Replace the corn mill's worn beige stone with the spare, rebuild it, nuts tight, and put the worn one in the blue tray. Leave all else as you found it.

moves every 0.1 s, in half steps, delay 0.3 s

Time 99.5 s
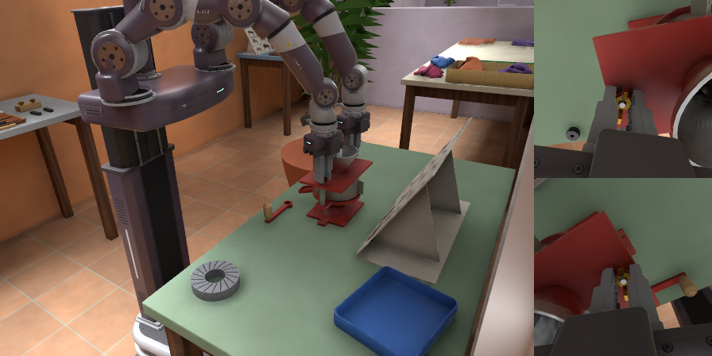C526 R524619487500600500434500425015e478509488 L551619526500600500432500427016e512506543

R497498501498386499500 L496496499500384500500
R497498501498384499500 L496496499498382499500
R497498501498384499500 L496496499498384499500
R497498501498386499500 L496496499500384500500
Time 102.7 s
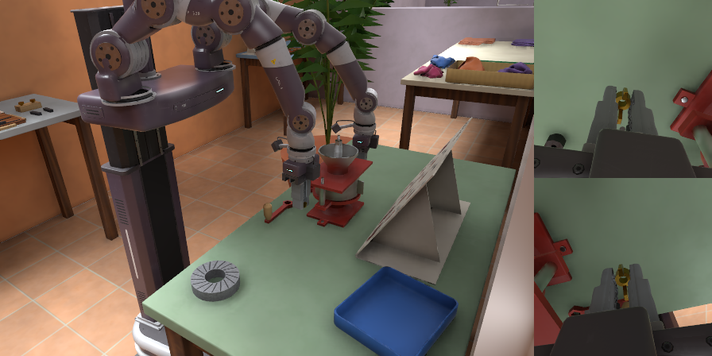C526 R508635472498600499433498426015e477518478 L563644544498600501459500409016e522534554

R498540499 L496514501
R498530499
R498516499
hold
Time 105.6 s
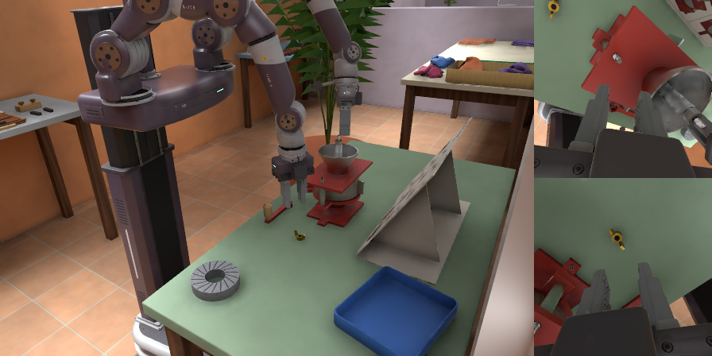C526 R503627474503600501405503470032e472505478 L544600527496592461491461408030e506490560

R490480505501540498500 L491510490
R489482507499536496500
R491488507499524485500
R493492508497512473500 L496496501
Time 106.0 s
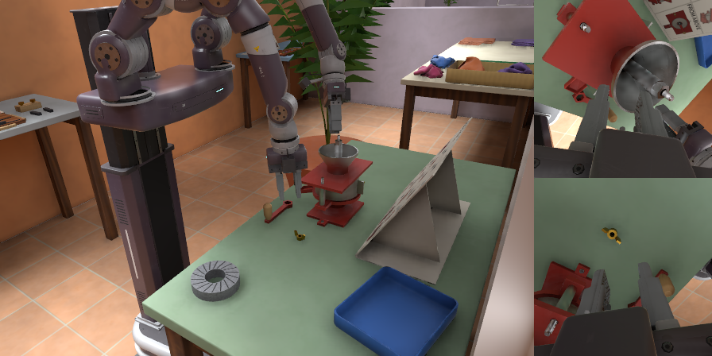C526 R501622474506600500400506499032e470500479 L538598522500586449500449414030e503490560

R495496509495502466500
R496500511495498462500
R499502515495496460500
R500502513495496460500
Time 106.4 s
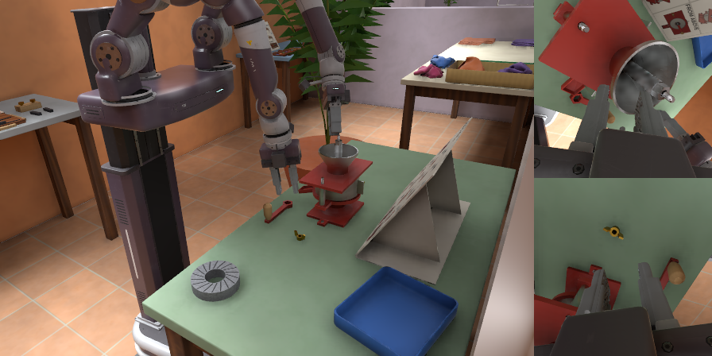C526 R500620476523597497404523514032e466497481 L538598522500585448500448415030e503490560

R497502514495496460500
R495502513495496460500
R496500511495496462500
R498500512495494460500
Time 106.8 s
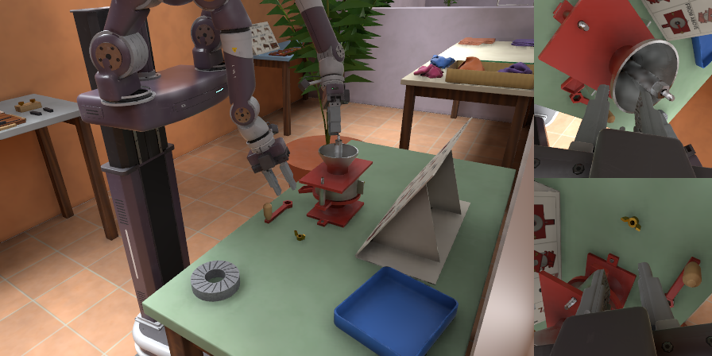C526 R500621479547588495413547511032e464502483 L538598522500585448500448415030e503490560

R500500513497492461500
R500502513500488464500
R502502511504482465500
R505502510504478465500
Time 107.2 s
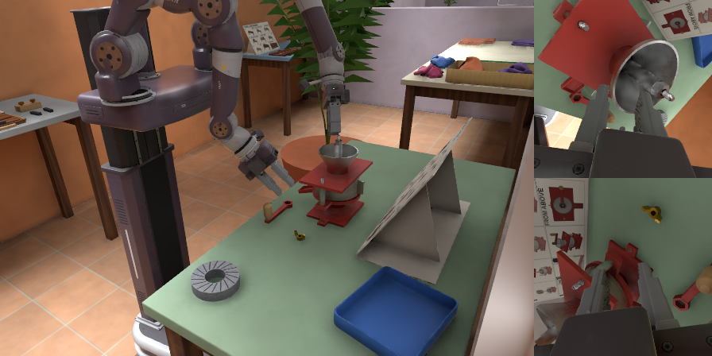C526 R499621481570571494429570506032e464512484 L538598522500585448500448415030e503490560

R505502510505476468500
R505502510505476468500
R505502510506476466500
R502502511505476468500e465562462 Le502500501
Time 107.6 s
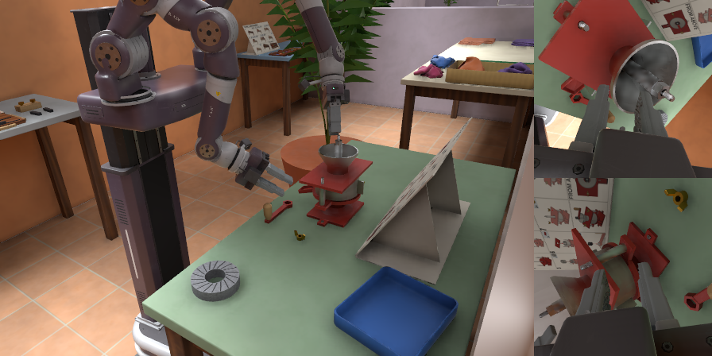C526 R501621484586551506448586500032e462525477 L538598522500585448500448415030e503490560

R500502511505476468500
R500500511505476468500
R502500511505476468500
R502502511505478470500
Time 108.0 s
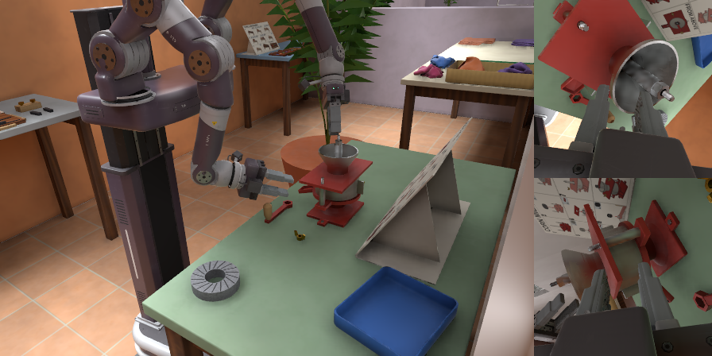C526 R502622487593526525474596498032e457539468 L538599522500585448500448415030e503490560

R499502508505482474500
R498502506502486482500
R497500503500492489500
hold
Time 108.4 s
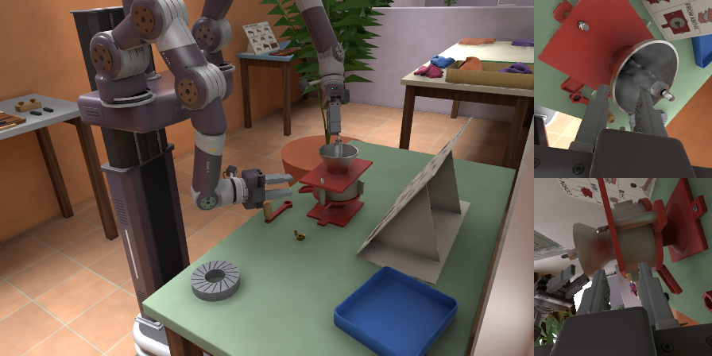C526 R503622489592506539494600499032e454551463 L538598522500585448500448415030e503490560

R497500501500500500500
hold
R500498500
hold
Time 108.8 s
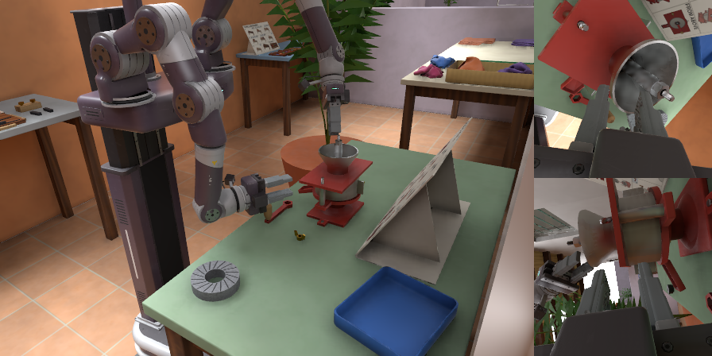C526 R503622490590500543501600500032e453554463 L538598522500585448500448415030e503490560

hold
L497500501
hold
hold
hold
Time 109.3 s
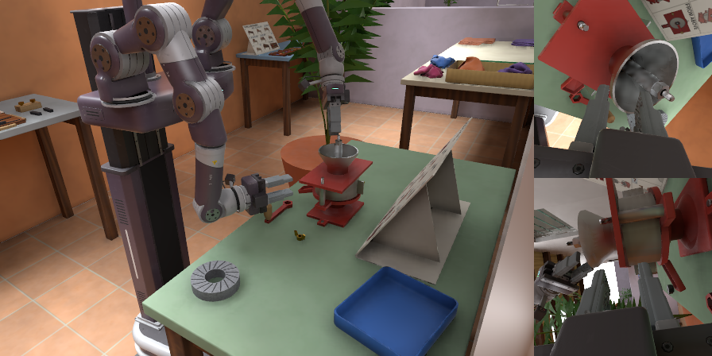C526 R503622490590500543500600500032e453554463 L538598522500585448500448415030e503490560

R514498509 L498516499
R532498518500502500500 L499534497500498500500
R542498524 L498538493
R546496525 L498534487
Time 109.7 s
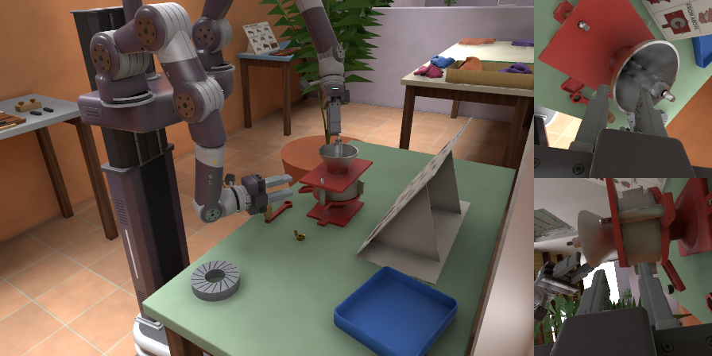C526 R505622491590500543500600500032e454554464 L538601521500585448500448415030e503491560

R548496526 L498532482
R545498523 L497528484
R539498521 L497516490
R534498517 L497502497498500499500
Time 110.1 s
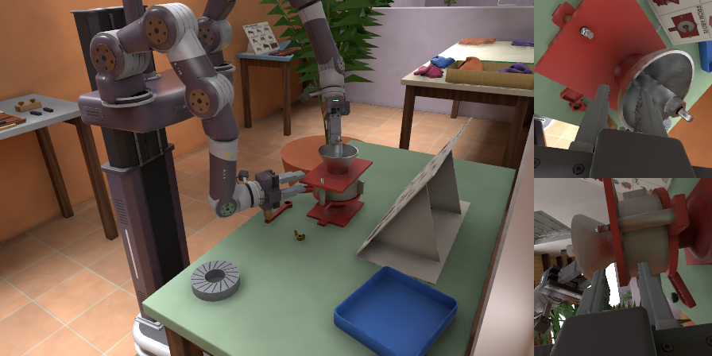C526 R515622495591500543500600500032e459553471 L538608519500586448501448414030e506498557

R517498511
R503498503
hold
R498498499500500500468 L498498499500500500471
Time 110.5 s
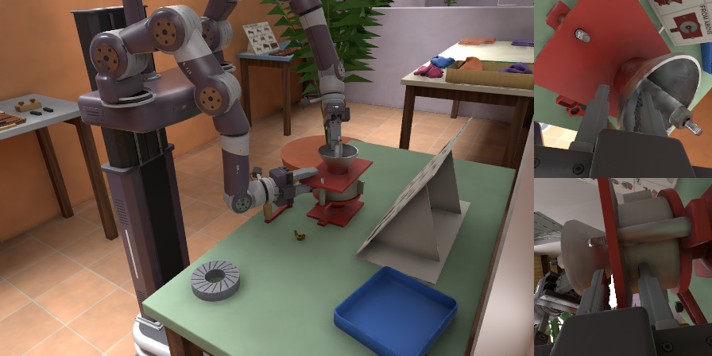C526 R522622499590500543500600500032e462554476 L538610517500585448501448415030e506500557

hold
hold
hold
hold
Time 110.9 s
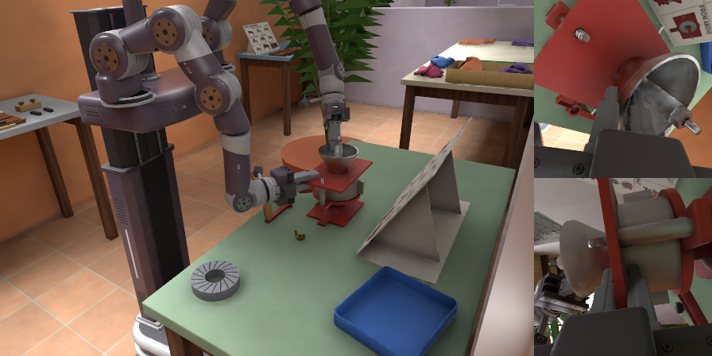C526 R522622499591500542500600500012e462554476 L538610517500585448501448415008e507500557

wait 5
L497488501
L497474501
L498458499
L498444499
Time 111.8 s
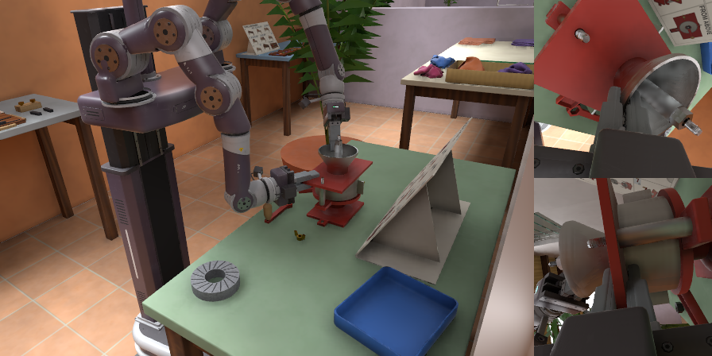C526 R522622499591500543500600500012e462554476 L538610517500585448501448415008e506499557

L498434499
L498428499
L497424501
L496426501
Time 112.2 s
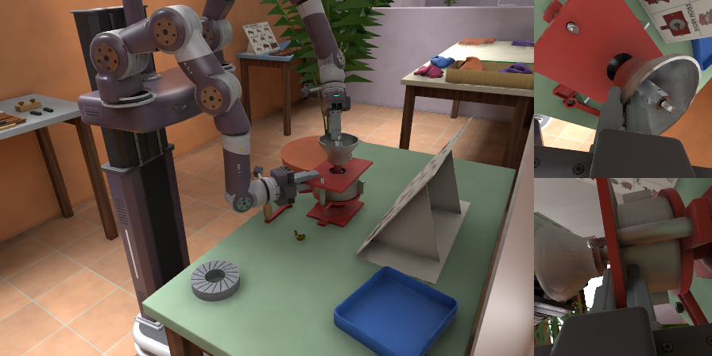C526 R522622499591500542500600500012e462554476 L538599517501585448501448415008e503491558

R497492501501500498500 L496436499
R497486501501500496500 L499448502
R498478499502500494500 L501460515500498500500
R500470500 L502476530500494500500
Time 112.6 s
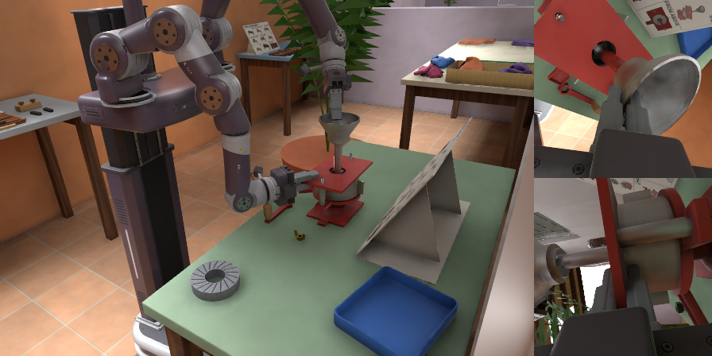C526 R522622499591501542500600500012e462553476 L538584518501585448501448415008e496480560

R499468502 L504504559500488500500
R497468501 L508528584500482500500
R498470499 L510540595500480500500
R500472500 L509544597502480501500
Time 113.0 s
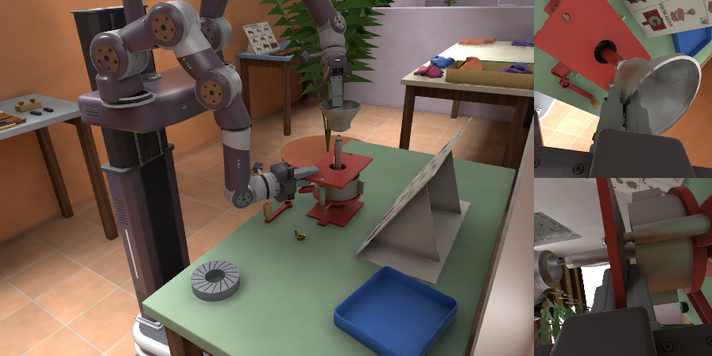C526 R522617499591500542500600500012e463549476 L539580524503585448505448415008e494477564

R500482500 L509546597502480501500
L510548595502480501500
L508558588502480501500
L505568579502482501500
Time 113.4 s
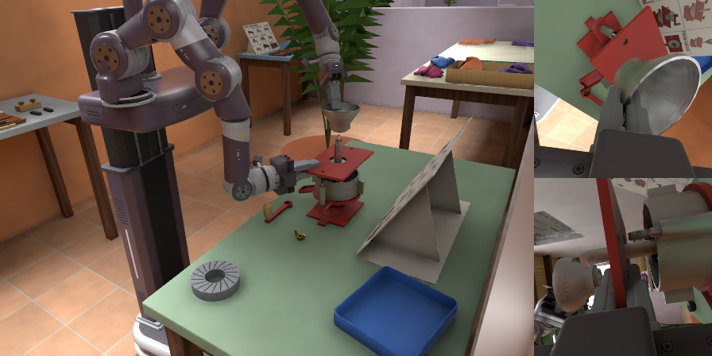C526 R522613499591500542500600500012e463545476 L542590547511585449519447417008e498482574

L505582563500486500500
L503592546501490498500
L500600528503494499500
L497602514503496499500
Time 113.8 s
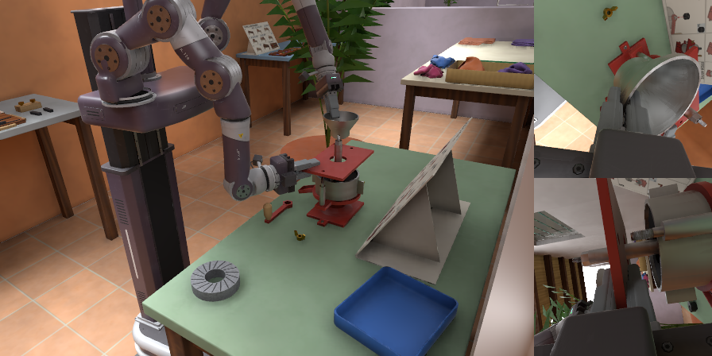C526 R522613499591500542500600500012e463545475 L544604562515585450528448420008e504493584

L497604503
L496598501
L496580501
L496560501
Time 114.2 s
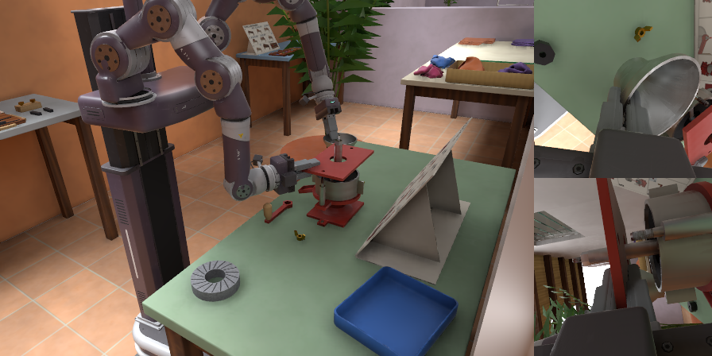C526 R522613499591500542500600500012e463545475 L544626565516585451531448420008e510512588

R496494501 L496544499
L496532499
L496516499
R498496499502500494500
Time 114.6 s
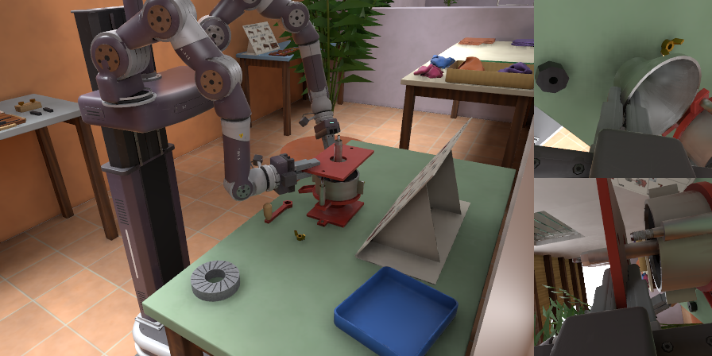C526 R522613499591500542500600500012e463545476 L544641566517586451531448420008e512526588

hold
hold
R498474499 L496502499
R498450499 L496502499502500501522
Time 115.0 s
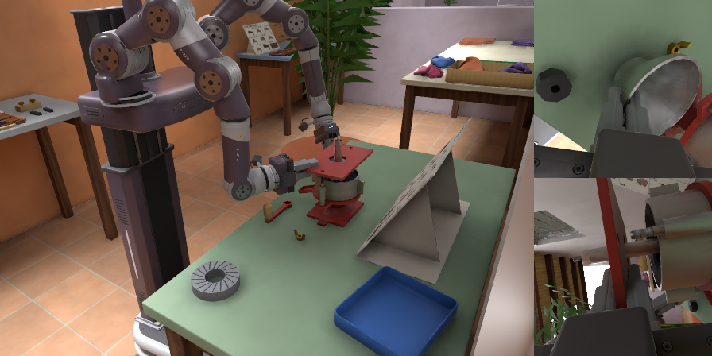C526 R522613499591499542501600500012e463546476 L544642566518585450530447421008e512528589

R498430499
R498418499 L496496501
R498410499 L492478510
R498412499 L489458517
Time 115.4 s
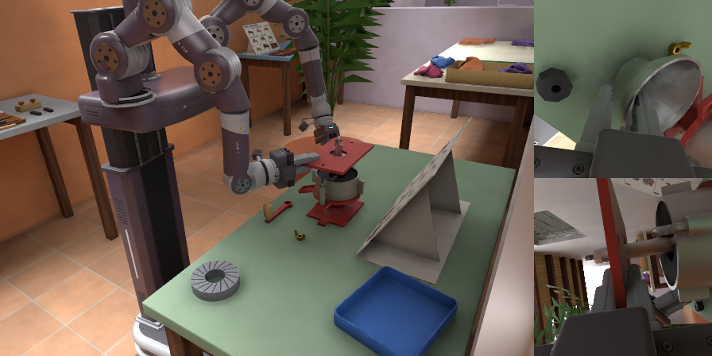C526 R522603499591500542500600500012e463537476 L544643566517585451531448420030e512528589

R498424499 L490436516
R499440496501500496500 L490426505502504501496
R499464474501506496500 L483442477509516503500
R500484449501512496500 L474462450515528505500
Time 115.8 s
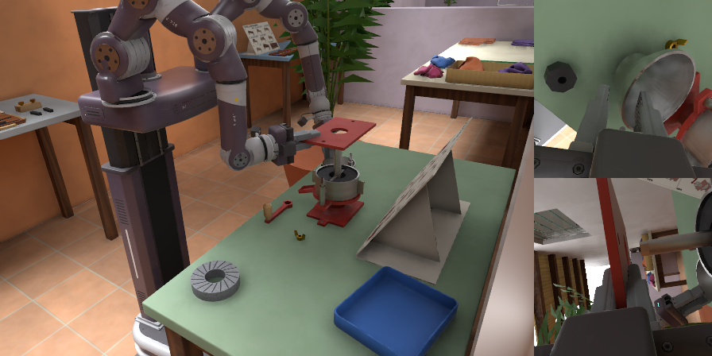C526 R522587499591500542501600500012e461521476 L543633569518585451530448420028e510520590

R498496425501518496500 L470478436518534504500
R497496409501522496500 L469482433518536504500
R490494398502524494500e491506478 L468486435518534502500e515470431
R485494390501528496500e474502454 L468486437519534501500e511482459
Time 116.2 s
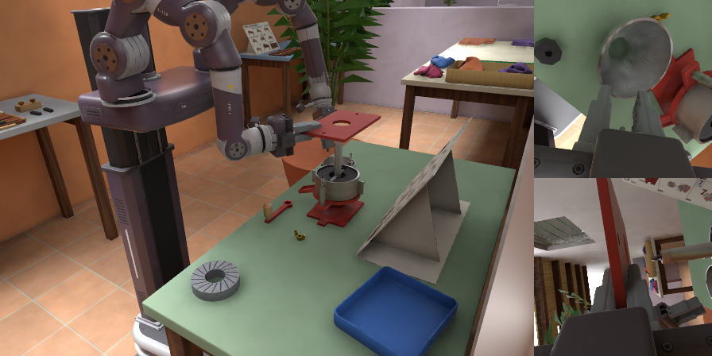C526 R522585489594500535500600499012e459517471 L539626560508590457517457411026e510509581

R478496385501528496500 L469486438519534501500
R471498387501528496500 L469486438520534499500
R466494388501530496500 L471484438518534496500
R461494390501530496500 L473484439517534495500
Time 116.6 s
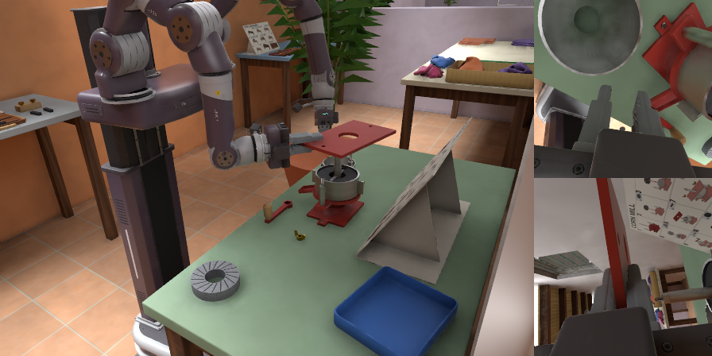C526 R520585466599500516500600500012e454517461 L533623547497595470494470405026e510503566

R456494392499528496500 L473484439517532495500
R450494392499530497500 L473486439517534494500
R445494395499530497500 L476486438518534492500
R440494402499530496500 L477486441516532491500
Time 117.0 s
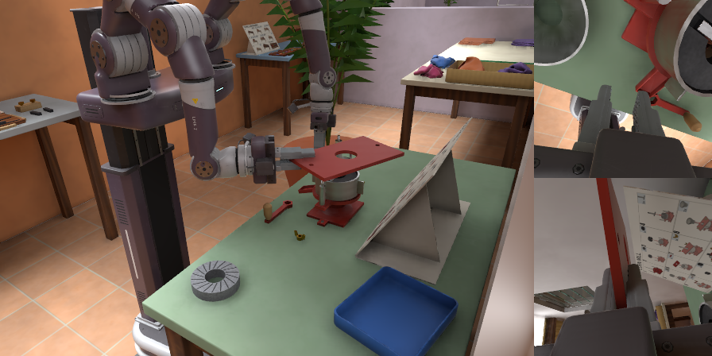C526 R512585443600499495501600500012e446517452 L527620533495599485469484406026e508498550

R433494403499530496500 L479486452514526492500
R429494408499528496500 L486490467508520495500
R423494412499528496500 L493494485
R419494417499530497500
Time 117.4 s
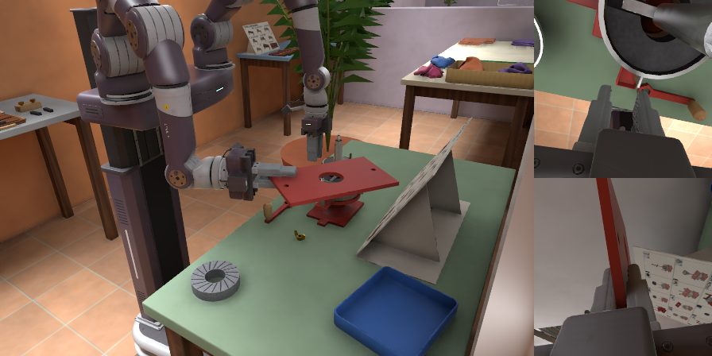C526 R499585421596500473500600500012e438517444 L523617521499600498448498415026e503494535

R416494422499530497500 L499498502500500500500
R413492428497528497500
R406494432497530497500
R401494434499530497500e445506493 L499498504
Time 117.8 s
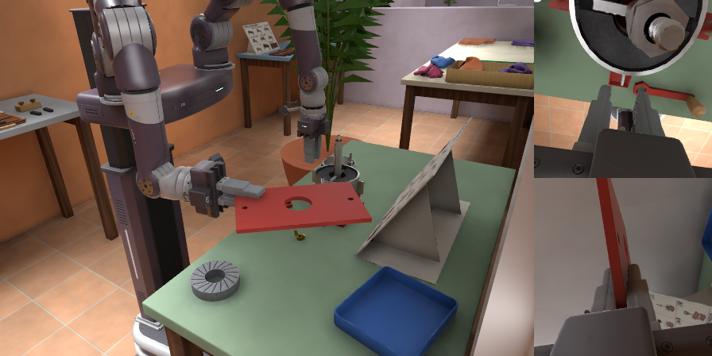C526 R482585402588500453500600501012e427517438 L522617518500600500443500417026e502494533

R400494442499528497500e446506497
R396492447497530497500e447506493
R394492453497530497500
R394494459497530497500
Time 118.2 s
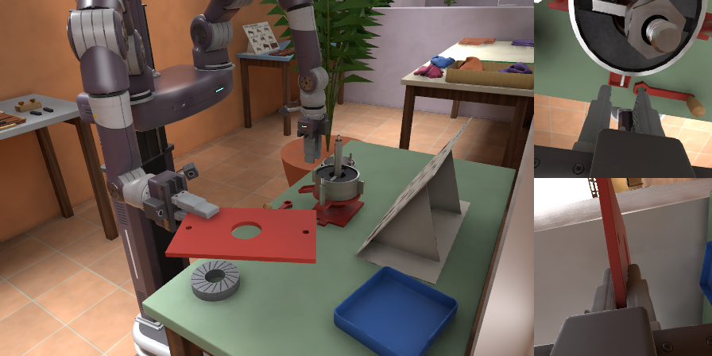C526 R459585386575501434500600501012e415517435 L522617518500600500443500418026e501494533

R390494464497530497500
R389494470499528497500
R395494479498526499500
R404492484496524499500
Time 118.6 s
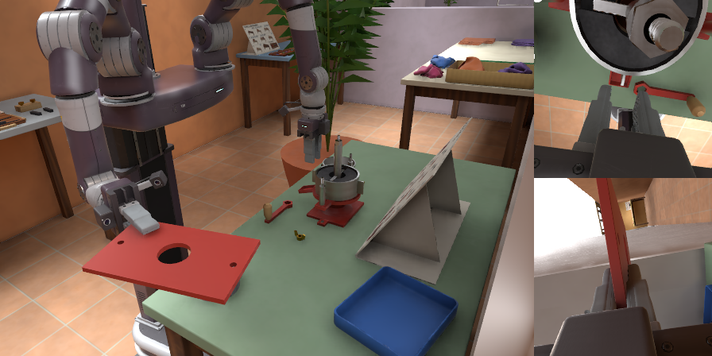C526 R439585378561500421500600501012e403517434 L522617518500600500443500418026e502494533

R421492490496520499500
R438494494496516499500
R465494498496510499500
hold
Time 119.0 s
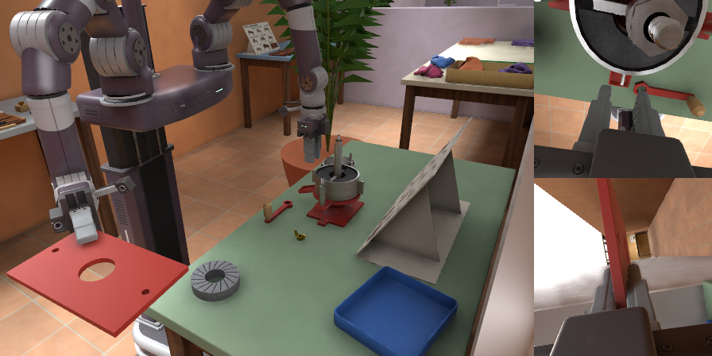C526 R419585374546501411500600501012e393516436 L522617518500600500444500417026e502494533

hold
R501494503494500498500
hold
R499494504494500498500
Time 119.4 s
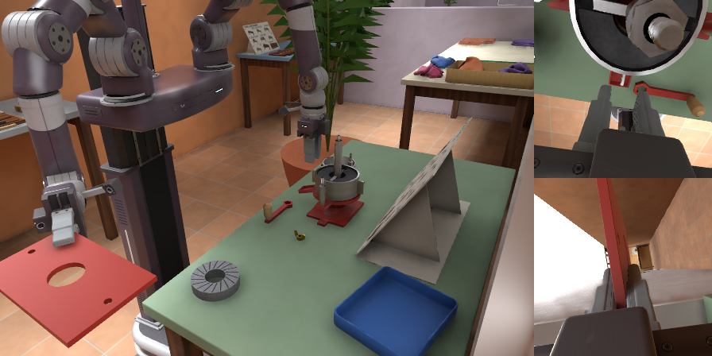C526 R414585373542501409500600501012e392516436 L522617518500600500444500417026e502495533

hold
hold
hold
R499494504496500501500
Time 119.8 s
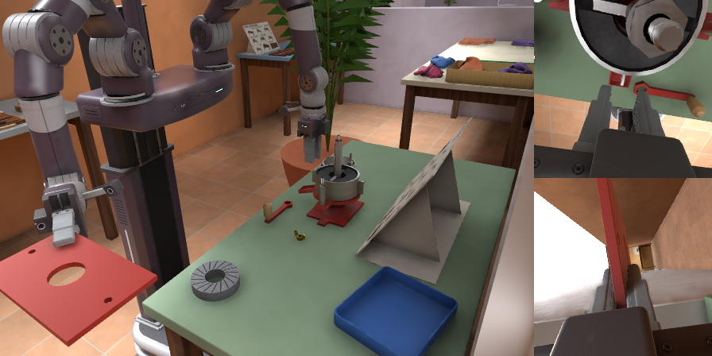C526 R414585373542500409500600500012e392517436 L522617518500600500444500417026e502494533

L501500504
L500500506
hold
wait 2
L499516502
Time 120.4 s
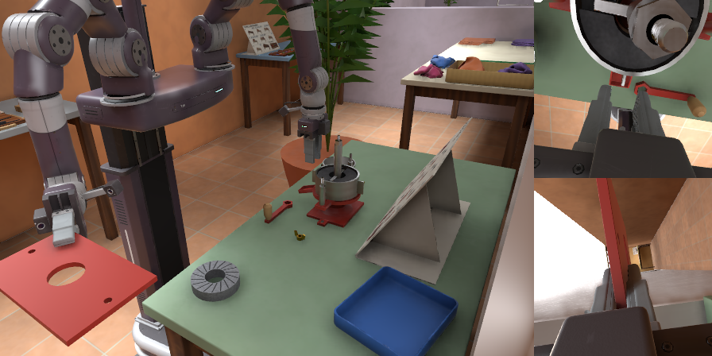C526 R414585373542500409499600499012e391517436 L522617519500600500444500417026e502495533

L499534502
L501542503
L501540503
L499536502498502499500
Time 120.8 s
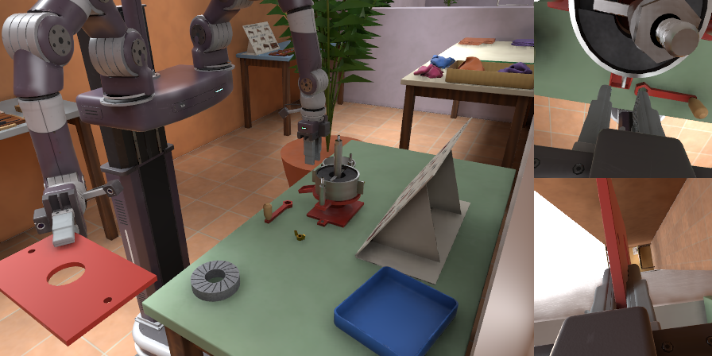C526 R414585373542500409499600500012e391517436 L522621518500600500444500417026e503498532

L497532503
L499518504
L499506502
hold
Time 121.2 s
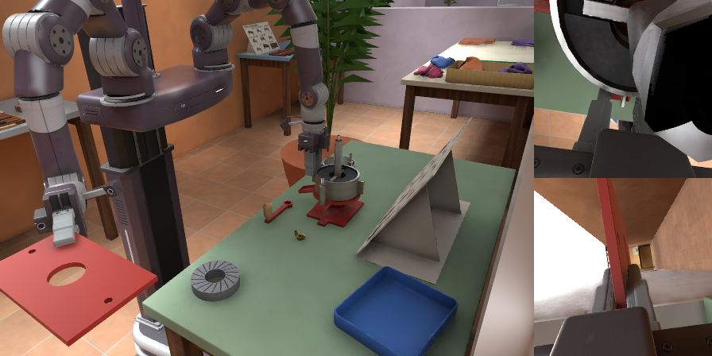C526 R414585373542500409499600500012e391517436 L522629518500600500443500418026e505505531

L499498504500500500474
hold
hold
hold
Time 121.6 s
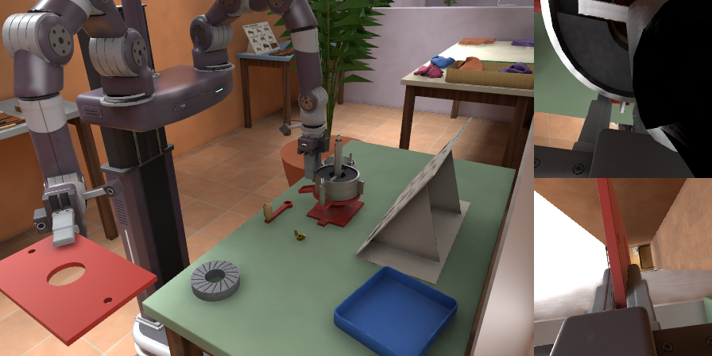C526 R414585373542500409499600500012e391517436 L522630518500600500443500418023e506506530

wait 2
L499478502
L499456502
L501440503
L499434504
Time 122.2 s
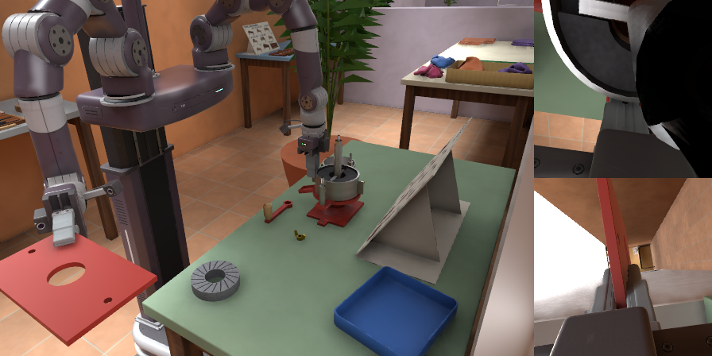C526 R414585373542500409499600500012e391517436 L522629519500600500443500418003e505505531

L499424502
L499414502
L501402503
L501392503
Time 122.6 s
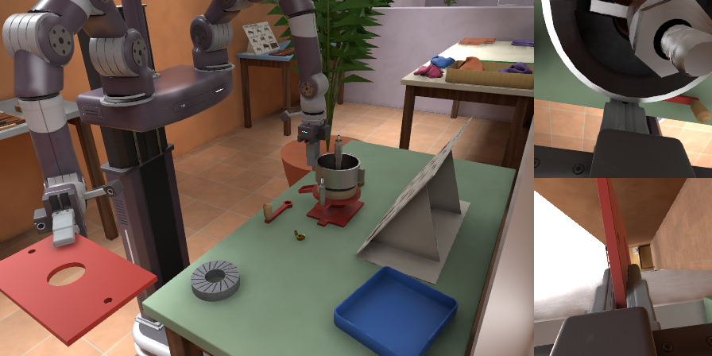C526 R414585373542500409499600499012e391517436 L522615518500600500443500418003e501493534

L499388504
L502388507
L514404524
L532432546
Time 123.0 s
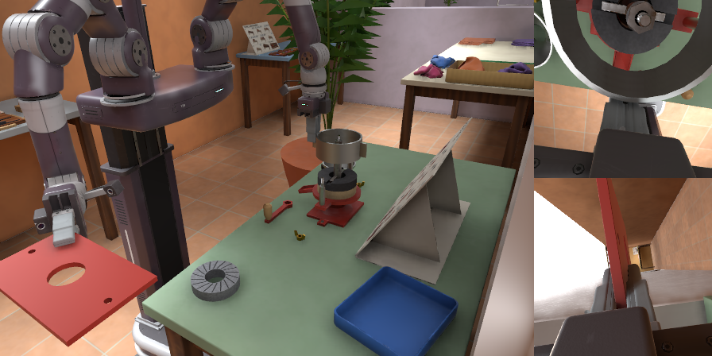C526 R414585373542500409499600499012e391517436 L522596518500600500443500418003e492477541

L546480566
L556524580
L556548584501498498500
L556552584
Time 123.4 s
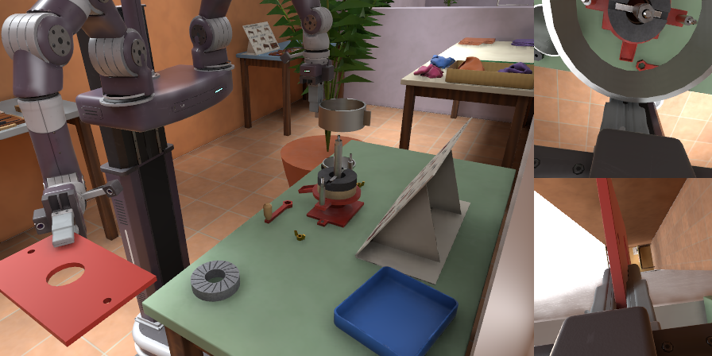C526 R414585373542500409499600500012e392517436 L526579525500600500443499418003e489469550

L556554584
L556552584
L555552584
L556552584
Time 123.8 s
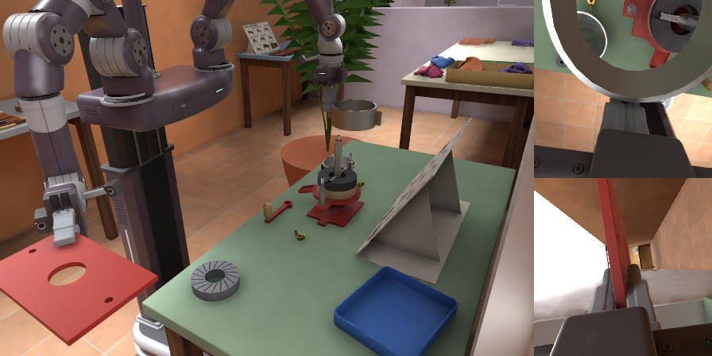C526 R414585373542500409499600500012e391517436 L538589542499600500443499418003e501477557

L556554584
L555558584
L550564578
L545574570
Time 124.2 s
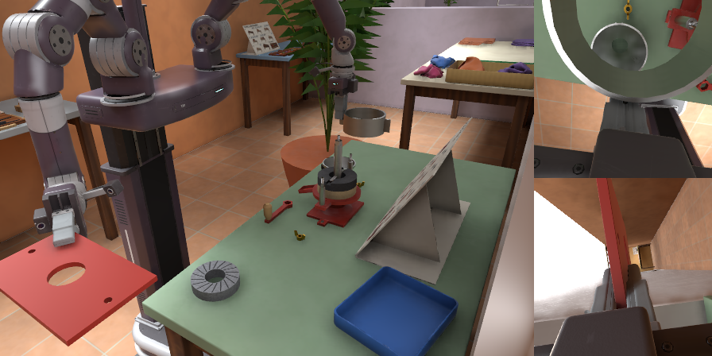C526 R414585373542500409499600500012e391517436 L552602561499600500443499418003e513488566

L535588555
R499494502 L525598541
L514604524
L506606513
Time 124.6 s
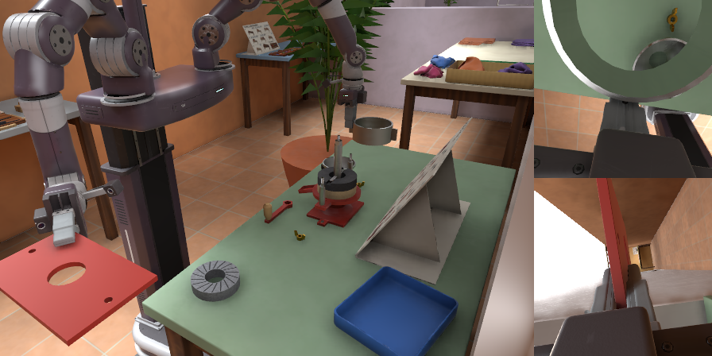C526 R414585374542500409499600499012e391517436 L560616574498600500443499418003e522505574

L502588507
L499568504e512560502
L499548502e510544502
L499534502
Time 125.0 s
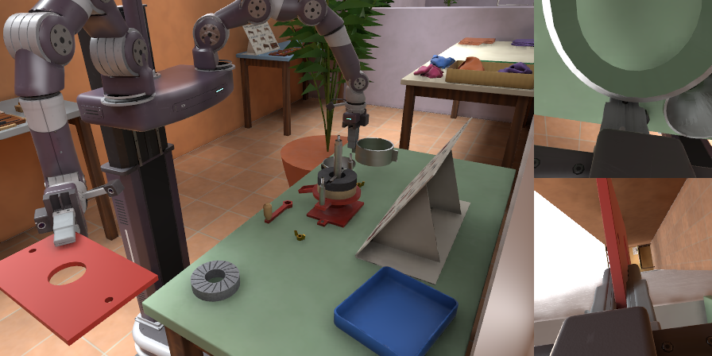C526 R414585373542500409499600500012e391517436 L563638578498600500443499418003e526524576

L497518501
L499504502
hold
hold
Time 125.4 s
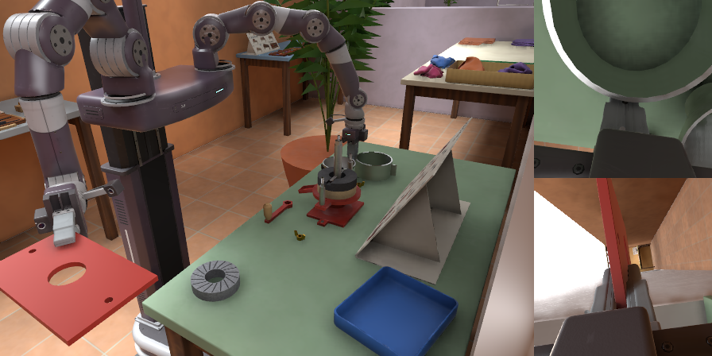C526 R414585373542500409499600500012e391517436 L563647578500600500443500418003e527531576

L499504502500500500522
hold
hold
hold
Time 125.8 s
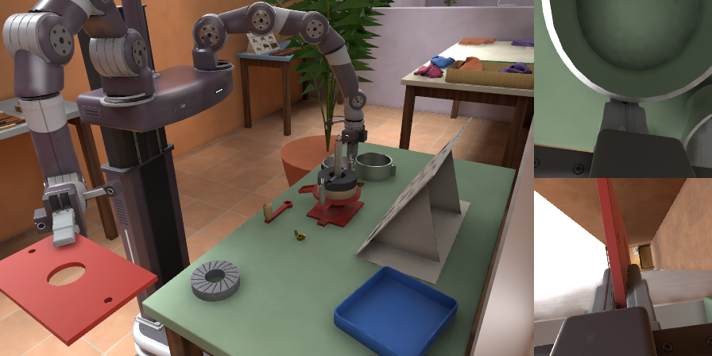C526 R414585373542500409499600499012e392517436 L563647578500600500443500418006e527531576

L497486501
L497462501
L498434499
L496410494
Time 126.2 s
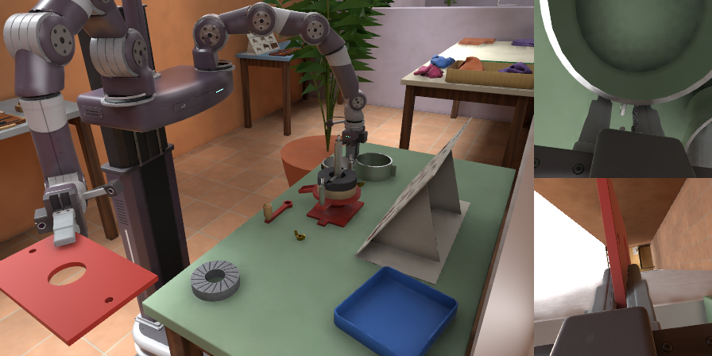C526 R414585373542500409499600499012e392517436 L563647578500600500443500418025e527530576

L491400478500504500517
L482406455499510502500
L473418433499516502500
L468434418499518502500
